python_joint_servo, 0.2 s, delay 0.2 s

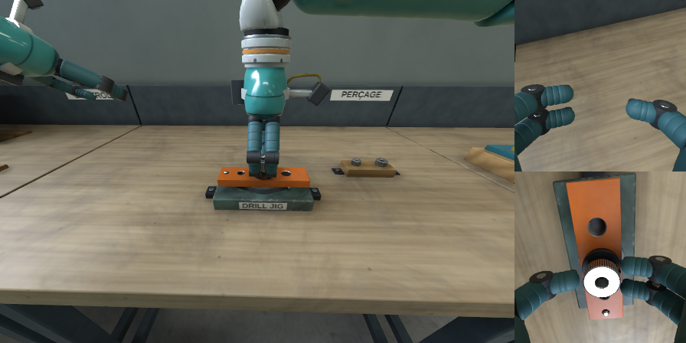R joints 81 29 -64 87 -102 95 76, 455 -11 916, 0 0 -100, -100 6 0, 35, tips 0 -27 129, 12 25 130, -12 25 130. L joints 46 81 -41 120 -134 46 -47, 551 284 1016, 79 -21 -58, -32 -94 -9, 45, tips 0 32 129, 12 -31 130, -12 -30 130. Torso joints 486. Base. Head 0 32. Camera 198 0 1065, 85 0 -53, 0 -100 0
right.servo_j([1.413, 0.499, -1.118, 1.524, -1.782, 1.656, 1.323])
right.gripper.move(0.035)
right.move_thumb(0.000, -0.027, 0.129)
right.move_index(0.012, 0.025, 0.130)
right.move_middle(-0.012, 0.025, 0.130)
left.servo_j([0.811, 1.407, -0.713, 2.089, -2.335, 0.808, -0.816])
left.gripper.move(0.045)
left.move_thumb(0.000, 0.032, 0.129)
left.move_index(0.012, -0.031, 0.130)
left.move_middle(-0.012, -0.030, 0.130)
torso.move(0.486)
base.move(0.000, 0.000, 0.000)
head.move(0.001, 0.558)

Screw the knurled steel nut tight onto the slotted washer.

right.servo_j([1.430, 0.501, -1.111, 1.526, -1.766, 1.670, 1.286])
right.gripper.move(0.036)
right.move_middle(-0.012, 0.026, 0.130)
left.servo_j([0.811, 1.408, -0.713, 2.090, -2.335, 0.808, -0.816])
left.gripper.move(0.046)
head.move(-0.001, 0.557)
